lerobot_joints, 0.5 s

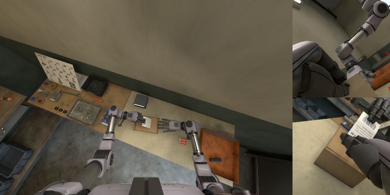R joints -15 13 97 62 -78 -89, 275 -194 78, -1 21 -98, 15 97 21, 29, tips 55 104 74, 30 143 97, 5 154 102, -20 145 97, -44 122 86. L joints 4 1 73 90 -101 -103, 319 23 171, -15 -80 -58, 11 57 -82, 0, tips 15 -42 124, 21 -52 126, 5 -51 125, -12 -42 57, -28 -40 52. Torso joints 718. Base. Head 0 69. Camera 216 0 965, 36 0 -93, 0 -100 0
{"right_j1.pos": -15.3, "right_j2.pos": 12.8, "right_j3.pos": 96.8, "right_j4.pos": 62.3, "right_j5.pos": -78.5, "right_j6.pos": -88.7, "right_grip.pos": 31, "right_thumb_x.pos": 55.3, "right_thumb_y.pos": 103.8, "right_thumb_z.pos": 74.5, "right_index_x.pos": 30.2, "right_index_y.pos": 142.8, "right_index_z.pos": 97.2, "right_middle_x.pos": 5.0, "right_middle_y.pos": 153.6, "right_middle_z.pos": 102.1, "right_ring_x.pos": -20.1, "right_ring_y.pos": 144.7, "right_ring_z.pos": 97.4, "right_little_x.pos": -44.2, "right_little_y.pos": 121.6, "right_little_z.pos": 85.7, "left_j1.pos": 4.2, "left_j2.pos": 1.4, "left_j3.pos": 72.6, "left_j4.pos": 90.4, "left_j5.pos": -101.3, "left_j6.pos": -103.3, "left_grip.pos": 0, "left_thumb_x.pos": 14.6, "left_thumb_y.pos": -42.4, "left_thumb_z.pos": 123.6, "left_index_x.pos": 20.8, "left_index_y.pos": -51.8, "left_index_z.pos": 125.5, "left_middle_x.pos": 5.0, "left_middle_y.pos": -51.4, "left_middle_z.pos": 124.7, "left_ring_x.pos": -11.7, "left_ring_y.pos": -42.4, "left_ring_z.pos": 56.6, "left_little_x.pos": -27.6, "left_little_y.pos": -39.6, "left_little_z.pos": 51.7, "t1.pos": 718.0, "forward.pos": 0.0, "left.pos": 0.0, "turn_left.pos": 0.0, "pan.pos": 0.1, "tilt.pos": 68.8}

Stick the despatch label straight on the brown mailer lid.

{"right_j1.pos": -15.3, "right_j2.pos": 12.8, "right_j3.pos": 96.8, "right_j4.pos": 62.4, "right_j5.pos": -78.5, "right_j6.pos": -88.7, "right_grip.pos": 30, "right_thumb_x.pos": 55.3, "right_thumb_y.pos": 103.7, "right_thumb_z.pos": 74.5, "right_index_x.pos": 30.4, "right_index_y.pos": 142.9, "right_index_z.pos": 97.1, "right_middle_x.pos": 5.0, "right_middle_y.pos": 153.6, "right_middle_z.pos": 102.1, "right_ring_x.pos": -19.7, "right_ring_y.pos": 144.3, "right_ring_z.pos": 97.1, "right_little_x.pos": -44.1, "right_little_y.pos": 121.2, "right_little_z.pos": 85.9, "left_j1.pos": 5.2, "left_j2.pos": -0.4, "left_j3.pos": 69.1, "left_j4.pos": 87.7, "left_j5.pos": -101.0, "left_j6.pos": -105.9, "left_grip.pos": 0, "left_thumb_x.pos": 19.6, "left_thumb_y.pos": -73.3, "left_thumb_z.pos": 106.7, "left_index_x.pos": 18.8, "left_index_y.pos": -32.9, "left_index_z.pos": 116.4, "left_middle_x.pos": 5.0, "left_middle_y.pos": -36.5, "left_middle_z.pos": 115.9, "left_ring_x.pos": -11.7, "left_ring_y.pos": -42.4, "left_ring_z.pos": 55.9, "left_little_x.pos": -27.6, "left_little_y.pos": -39.6, "left_little_z.pos": 51.6, "t1.pos": 718.1, "forward.pos": -0.1, "left.pos": 0.0, "turn_left.pos": 0.0, "pan.pos": 0.0, "tilt.pos": 68.8}
